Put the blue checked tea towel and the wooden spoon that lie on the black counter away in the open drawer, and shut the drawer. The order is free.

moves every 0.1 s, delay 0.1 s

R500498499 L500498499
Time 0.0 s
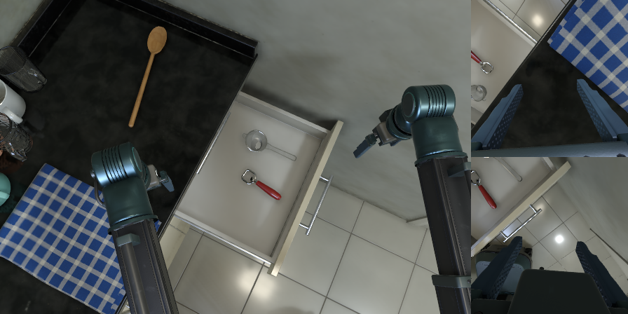C573 R578708314500600500594500534080e581645288 L448708284500600500406500466080e458645261

R503498499 L500498502501497500500
R509498499500501500500 L499498506503493499497
R518498499500503500500 L498498513505486498500
R528498500500505500500 L496497521507478497494
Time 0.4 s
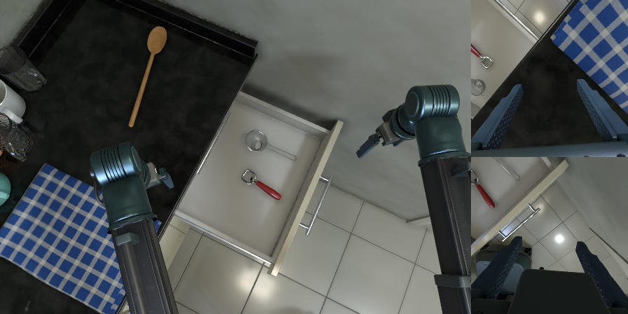C573 R582708314500600500595500532080e584645288 L448708287501600503410503456077e457645261

R532498500500505500500 L495496527509472496500
R531498499500505500500 L495495529510470495497
R524498499500504500500 L495494529510470493500
R516498499501503500500 L495493530510470492500
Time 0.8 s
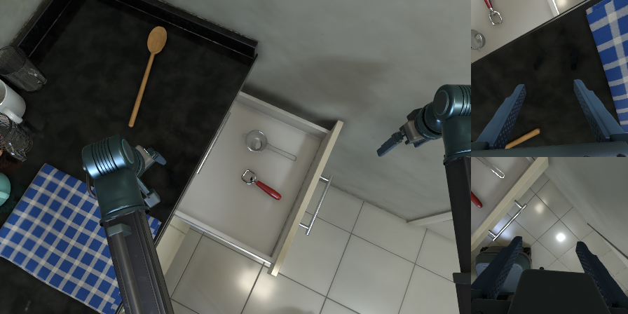C573 R594708314500600500597500526080e593645289 L446707298503599516433514427071e454645264

R508498499 L495492530509470491500
R503498499 L495491530509470489495
L495490529509470488500
L495489529509470487497
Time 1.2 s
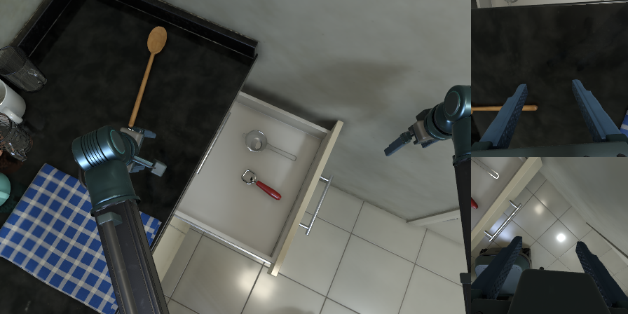C573 R597708314500600501597500524080e597645288 L444704311507595531474532409066e450645268

L495488529509471486500
L495488530508472485500
L495487530508473484500
L495486530508473483495
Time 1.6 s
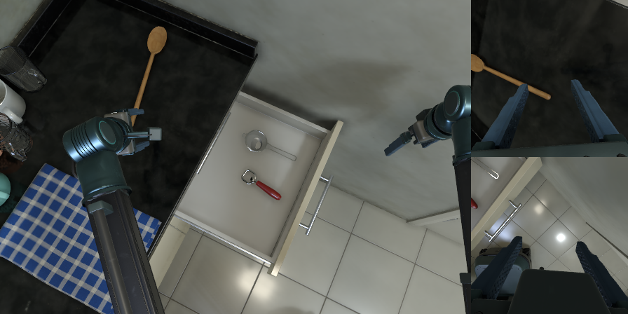C573 R597708314500600501597500524080e597645288 L441701324509589545521543412063e446645272

L495485529508473482500
L495484529508474481497
L495483529508475479500
L495482530507476478500
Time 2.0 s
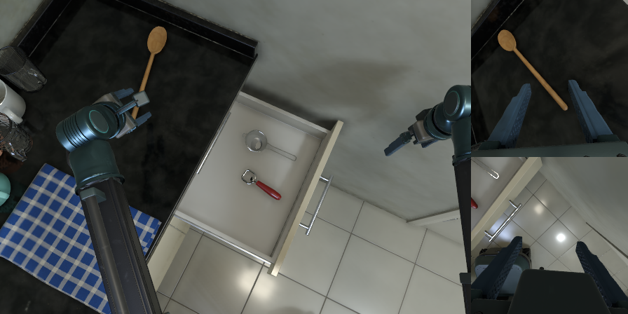C573 R597708314500600501597500524080e597645288 L439695337512580559563540434055e443645276

L495482530507477478500
L495481529506478477496
L495481527506480478500
L495482524505482480500
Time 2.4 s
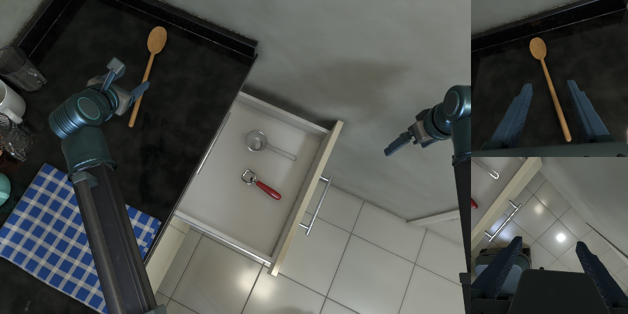C573 R597708314500600501597500524080e597645288 L437689350514569571591519463051e439645282

L497485518504487484500
L498489512503492489500
L499492506502496494500
L500495501501498498500
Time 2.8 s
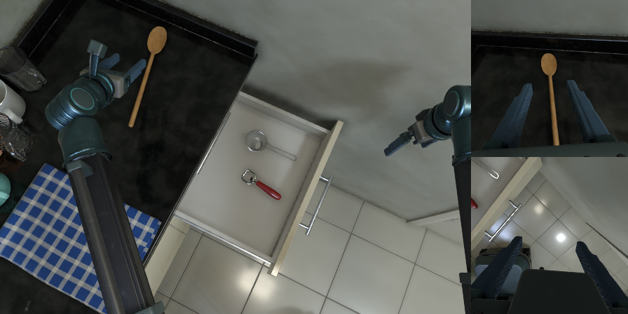C573 R597708314500600501597500524080e597645288 L435684357515562577598501480051e437645286

hold
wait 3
R500498499 L500498499
R500502499e499504502 L500502499e499504501
R500508499e499511502 L500508499e499511501
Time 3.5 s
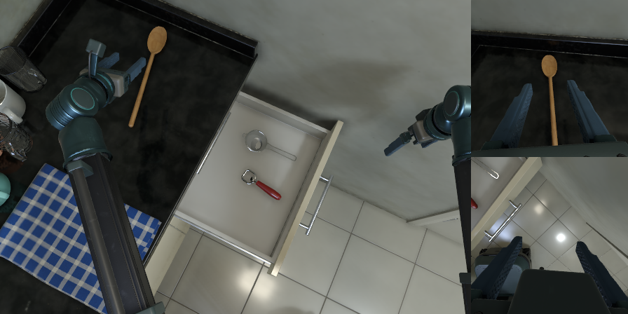C573 R597708314500600501597500524080e597645288 L436684358515562577598500481051e437645286

R500516499e499517502 L500516499e499517502
R500522499e500521502 L500522499e500521502
R500527499e500523502 L500527499e500523504
R500527499e500523502 L500526499e500523504
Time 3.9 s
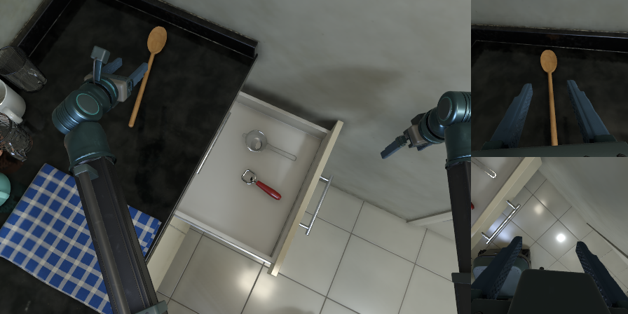C573 R597714314500600501597500524080e597651288 L436691357515562577598500481051e437651286

R500527499e500522502 L500524499e500522503
R500527499e500522502 L500523499e499522502
R500527500e499522502 L500524499e499522502
R500527500e499522502 L500523499e499522502
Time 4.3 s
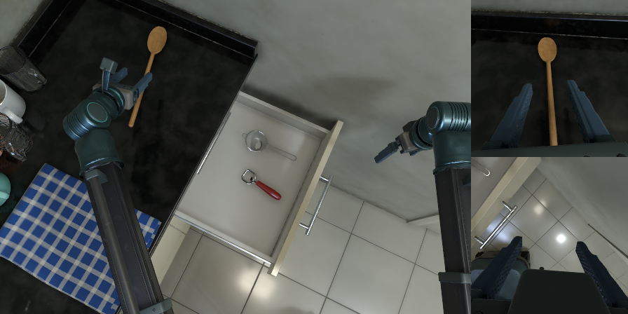C573 R597725314500600501597500524080e597661288 L436701358515563576598500481051e437661287

R500527499e499522502 L500523499e500522502
R500527499e500522501 L500523499e499522502
R500526499e500522502 L500522499e499522501
R500521499e500522502 L500518499e499522499
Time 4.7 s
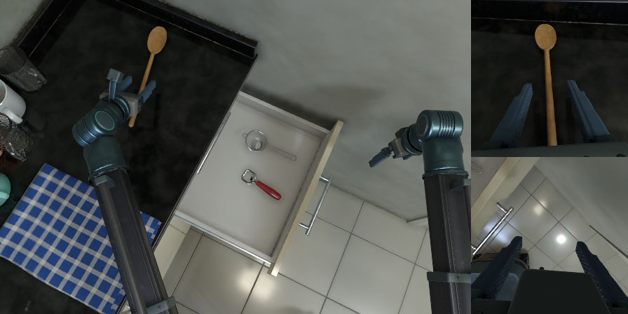C573 R597735314500600501597500524080e597671288 L436711357515563576598500481051e437671287

R500514499e500516502 L500511499e499516499
hold
hold
hold
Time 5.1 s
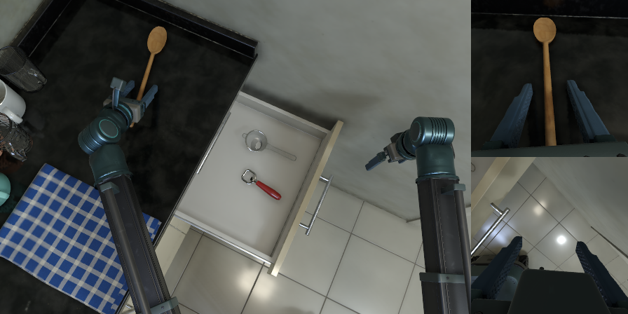C573 R597741314500600501597500524080e597678288 L436716357515560578598500481051e437678286

hold
L500501499499500501481
L500500499500500500460
L500500499500500500460
L500500499499500501460
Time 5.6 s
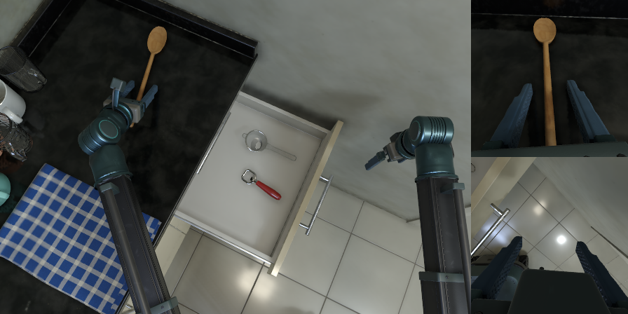C573 R597741314500600501597500524080e597678288 L436716357515560579598500481051e437678286

L500500499499501501460
L498500500499500501469
hold
hold
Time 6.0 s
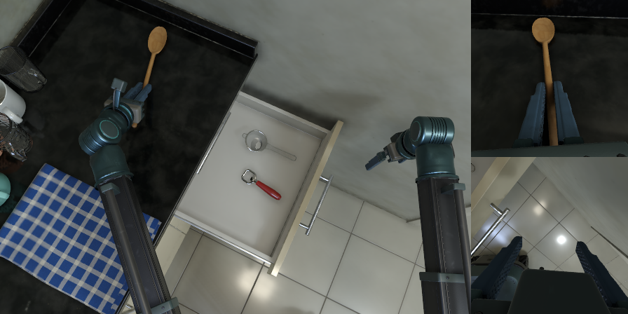C573 R597741314500600501597500524080e597678288 L436716357516560578598500481011e437678286

R500499500 L498500501
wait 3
R499496499 L497497500500500500500
R499490499e499491501 L497491500e498491501
R500481499e499484501 L499482500e500484501
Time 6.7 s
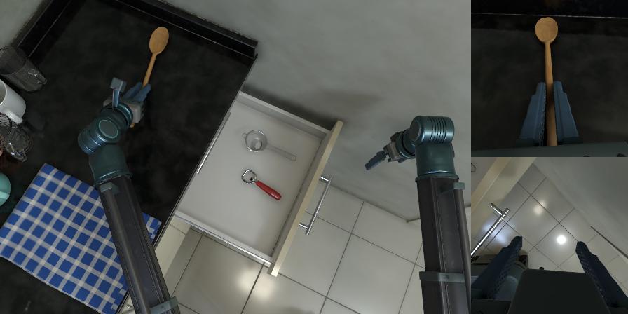C573 R597740314500600501597500524080e597678288 L435716357516560578598499481011e437678286

R501476499e500479502 L501476499e501479501
R500478499e500480502 L501477499e501480501
R500485499e499488502 L500485499e500488501
hold
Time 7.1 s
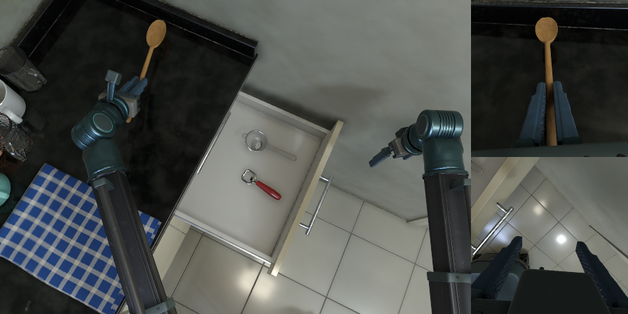C573 R597732314500600501597500524080e597669288 L436707357516561578598500481011e437669286

hold
hold
hold
L506495494502500501500
L515493488503500502500
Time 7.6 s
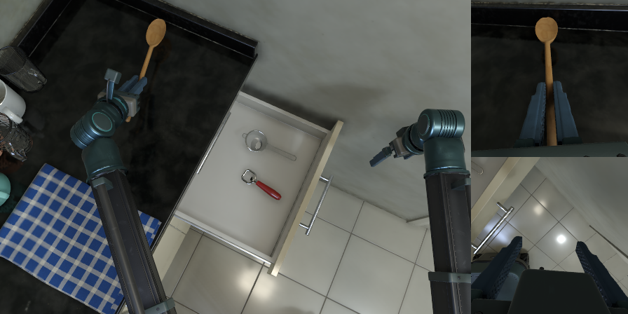C573 R597732314500600501597500524080e597669288 L436707357516561578598500481011e437669286

L528489478505499503500
L538486470507499504500
L546483464509499505500
L548482463509499505500
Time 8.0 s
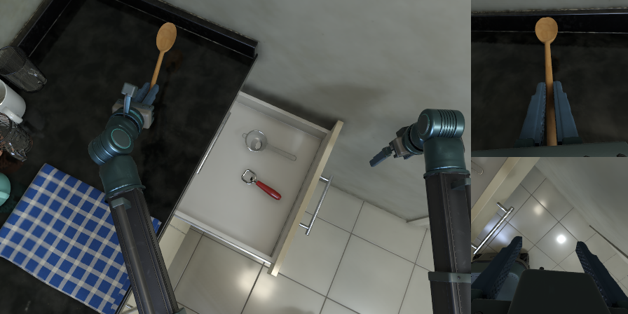C573 R597732314500600501597500524080e597669288 L446704350512556582598505482011e449669275

L548482463509499505500
L548481463509499505500
L548480463510498505500
L549480463509498504500
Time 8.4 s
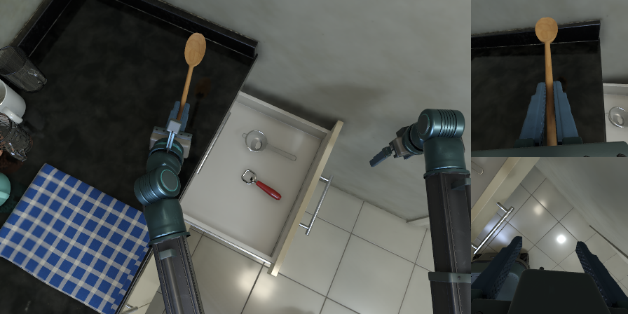C573 R597732314500600501597500524080e597669288 L467698334507545589598515485011e470669255

R500498499 L549480463509499504500
L547480464509499505500
L543482467508499505500
L537484471507499504500
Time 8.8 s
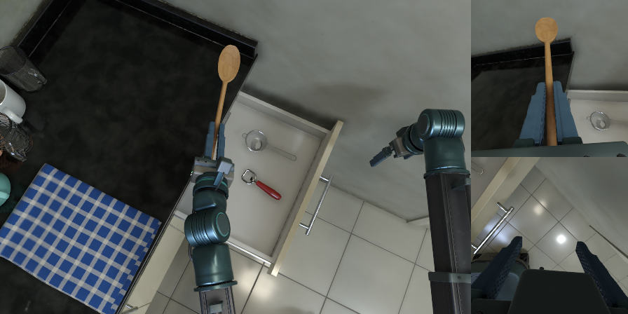C573 R597732314500600501597500524080e597669288 L488690319502533594597524490011e492669235

L526488479505500502500
L516491487504500501500
L507495494
hold
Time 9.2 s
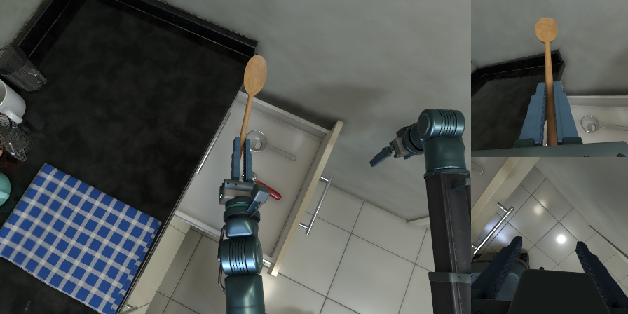C573 R597732314500600501597500524080e597669288 L500686310499526597596529493011e503669225

hold
hold
R500499499 L500499499
R500502499 L500502499
R500506499e499508502 L500507499e500508501
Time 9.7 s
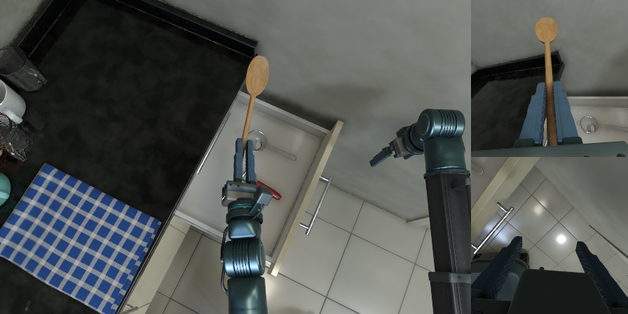C573 R597732314500600501597500524080e597669288 L500686310499525597596529493011e503669224

R500511499e499513502 L500511499e500513501
R499515499e499517502 L500515499e500517501
R499519500e499520502 L500520499e500520501
R500523500e500522502 L499523499e500522501
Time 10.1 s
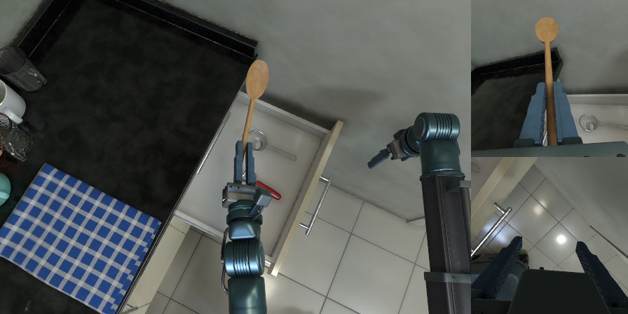C573 R597737314500600501597500524080e597674288 L501691310499525597596529493011e503674224

R500527499e500523501 L499527499e500523502
R500528499e500522501 L500527499e500522502
R500526499e499522501 L500524499e500522501
R500527499e500522501 L500523499e500522501
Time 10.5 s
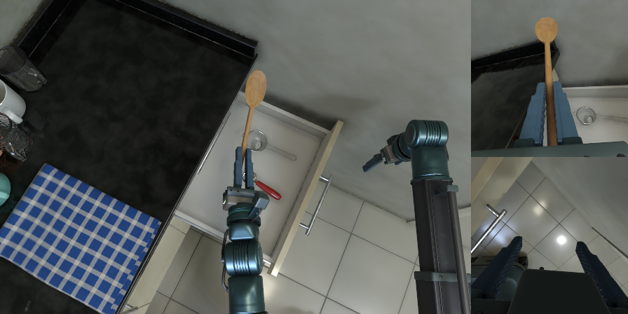C573 R597747314500600501597500524080e597684288 L500702310499527596596529493011e503684224

R500526499e500522501 L500523499e500522500
R500528499e499522501 L500524499e500522501
R500528499e499522501 L500524499e500522501
R500528499e499522501 L499524499e500522501
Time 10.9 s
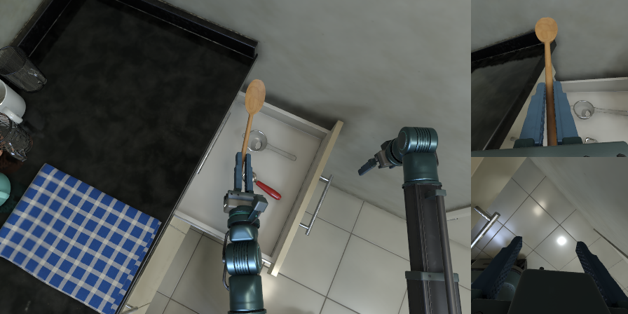C573 R597757314500600501597500524080e597694288 L501712310499527596596529493011e503694225

R499528500e499522502 L499523499e500522501
R499528500e499522502 L500523499e500522501
R500528499e500522501 L500523499e501522500
R500527499e500522501 L500523499e500522501
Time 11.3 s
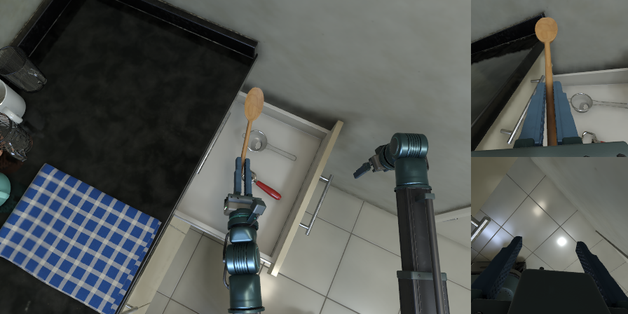C573 R597767314500600501597500524080e597704288 L500722310499527596596529493011e503704225

R500527499e500522501 L500523499e500522500
R500527499e500522501 L500523499e500522500
R500528499e500522501 L500523499e500522501
R500528500e500522502 L500524499e500522501
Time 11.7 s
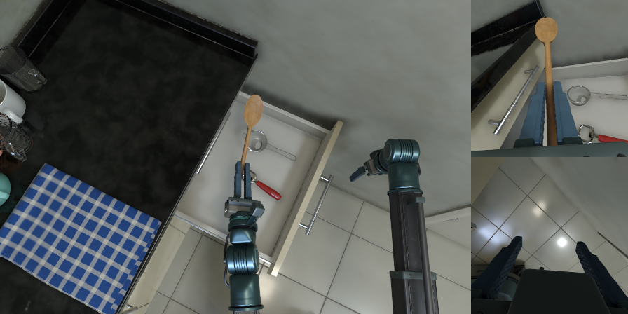C573 R597777314500600501597500524080e597714288 L500732310499527596596529493011e503714224

R500528500e499522502 L500524499e500522501
R500527499e499522501 L500523499e500522501
R500527499e499522501 L500522499e500522501
R500527499e499522501 L500523499e500522501
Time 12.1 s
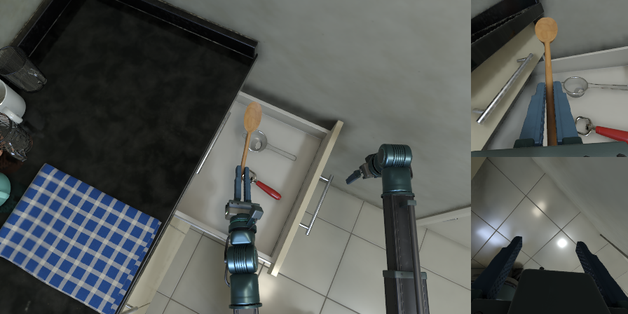C573 R597787314500600501597500524080e597724288 L500742310499527596596529493011e503724224

R500527500e499522502 L499523500e500522501
R500524500e499522501 L499521500e500522500
R500521499e499522501 L500517499e500522499
R500515499e499517501 L500512499e500517499
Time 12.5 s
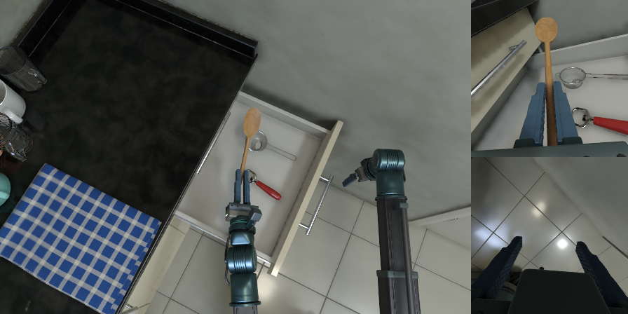C573 R597797314500600501597500524080e597734288 L500751310499527596596529493011e503734225

R500507499e499510501 L500507499e500510500
R499501500
hold
hold
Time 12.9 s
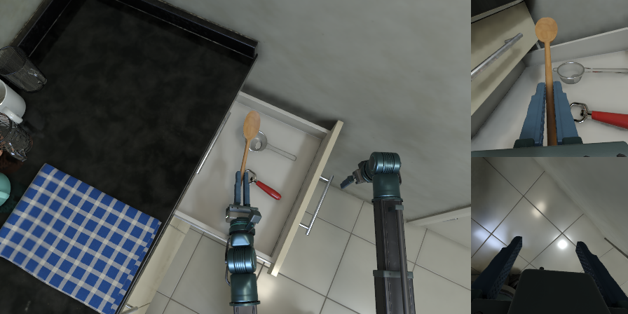C573 R597802314500600501597500524080e597739288 L500756310499525597596529493011e503739224

hold
L495503502498500500500
R500498499 L490509504495500500500
L485516507492500500500
L480520509489500500500
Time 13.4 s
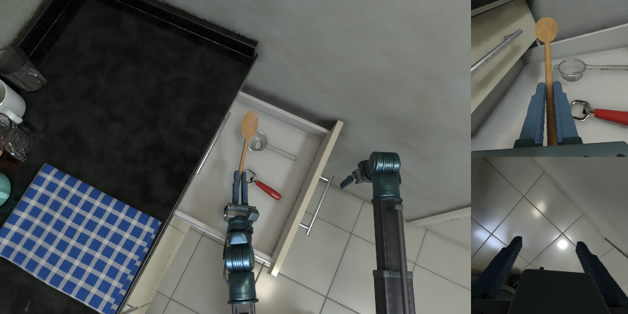C573 R597802314500600501597500524080e597739288 L499758311499529596596528492011e502739226

L478523511488500500500
L478523511488500500500
L478522511488500501500
L479520510488500501500
